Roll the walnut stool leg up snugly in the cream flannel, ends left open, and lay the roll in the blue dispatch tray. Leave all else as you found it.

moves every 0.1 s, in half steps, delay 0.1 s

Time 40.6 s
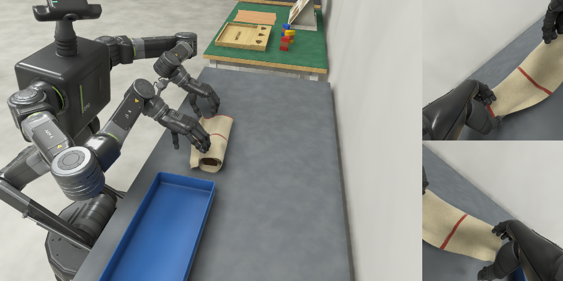C537 R487656451524597494594476476089t515495624i521599625m504599625r487596623l471596607e427625385 L497660504523597494406524523035t515479624i521428626m504430625r487428622l472427609e474628591

R460486513502500509500 L459486516502500509500m500499500
R460468520504500515500 L462468529503500513500
R483452531503500518500e527462525 L478448544503500518500e481462537
R524444537503500520500e539456541 L499436561505500519500e468456554
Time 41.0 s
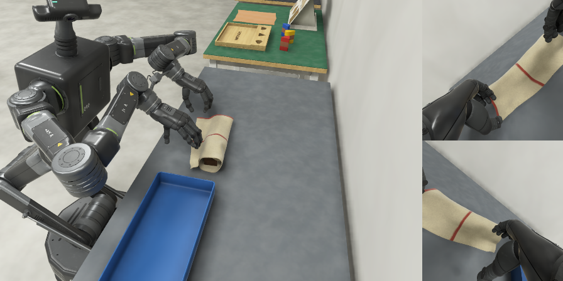C537 R479652455517599496596483476092t515493624i521600625m504600625r487601622l472599605e428624386 L490656509517598495404517524037t515479624i521427626m504427625r488428622l472425609e474627593

R559454541503500518500 L508440577505500516500
R582476538504500515500 L504452590503500513500
R588494533503500510500 L497466595503500510500
R586500530502500506500 L493474593503500510500
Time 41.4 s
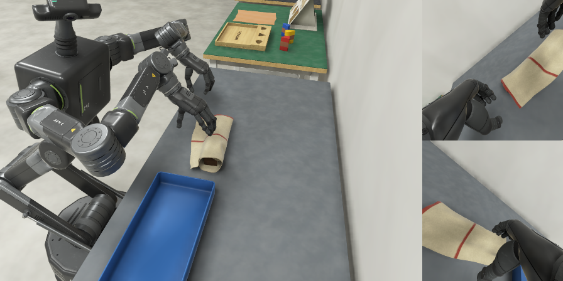C537 R492645463504600499597496475092t515493625i521600625m504600625r487601622l472599605e437617396 L491645525506600498403506524037t515479624i521427626m504427625r488428622l472425609e465620606

R573500523501500504500 L492478579
R555502516 L492484559502500506500
R534500509501500502500 L492490536
R514500502 L495494514
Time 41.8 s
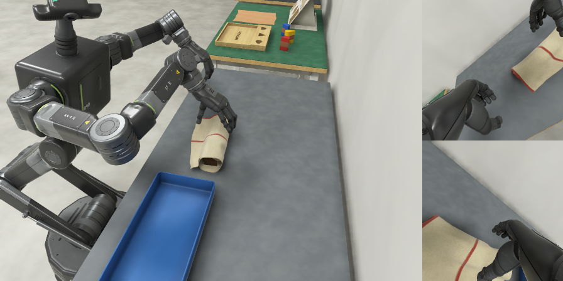C537 R506645468500600499597500475092t515493625i521600625m504601625r487601622l472599605e444617406 L489641541500600499403501524037t515479624i521427626m504427625r488428622l472425609e452620620

L498496501
hold
hold
hold
hold
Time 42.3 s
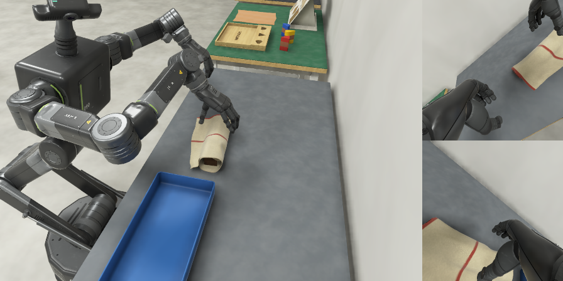C537 R507645468500600500597500475092t515493625i521600625m504601625r487601622l472599605e444617407 L489641542500600500403500524037t515479624i521427626m504427625r488428622l472425609e451620621

hold
L498496497
hold
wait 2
R496514498500494500500
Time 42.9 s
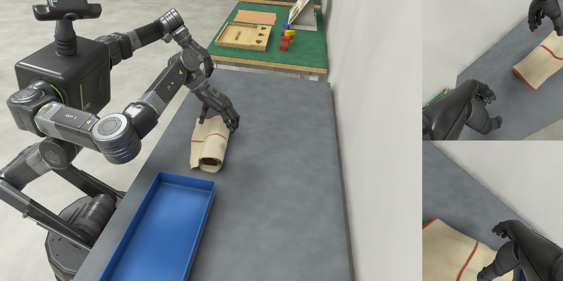C537 R507645468500600500597500475092t515493625i521600625m504601625r487601622l472599605e444617407 L489641542500600500403500524037t515479624i521427626m504427625r488428622l472425609e451620621

R494532499500490500500e493514485
R493546498500490500500
R495550496502492499500
R496550498502494499500
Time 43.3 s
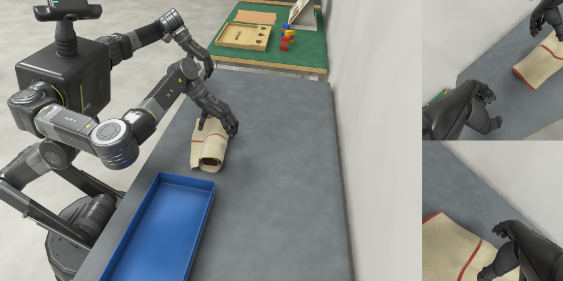C537 R506653468500600500598500481092t515493625i521600625m504601625r487601622l472599605e443620405 L489641542500600500403500524037t515479624i521427626m504427625r488428622l472425609e451620621

R496548498
R499540498
R499532498
R497518500
